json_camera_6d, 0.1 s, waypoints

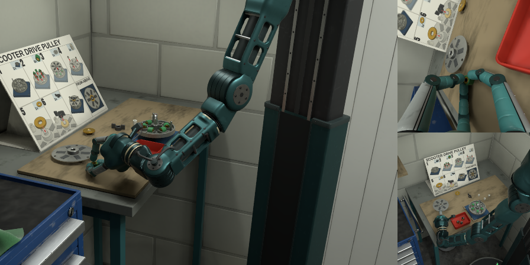R -280 77 1274, -70 23 67, 34 94 3, 12, tips 0 -7 147, 15 9 151, -15 9 151. Base. Camera 594, 6 -93 -37
{"arm": {"position": [-0.280, 0.077, 1.274], "rotation": [0.627, -0.252, 0.737, 0.338, 0.940, 0.034], "gripper": 0.012, "thumb": [0.000, -0.007, 0.147], "index": [0.015, 0.009, 0.151], "middle": [-0.015, 0.009, 0.151]}, "base": [0.000, 0.000, 0.000]}

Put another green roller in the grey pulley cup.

{"arm": {"position": [-0.280, 0.076, 1.273], "rotation": [0.627, -0.252, 0.737, 0.338, 0.940, 0.034], "gripper": 0.000, "thumb": [0.000, -0.008, 0.148], "index": [0.004, 0.003, 0.145], "middle": [-0.004, 0.003, 0.145]}, "base": [0.000, 0.000, -0.001]}
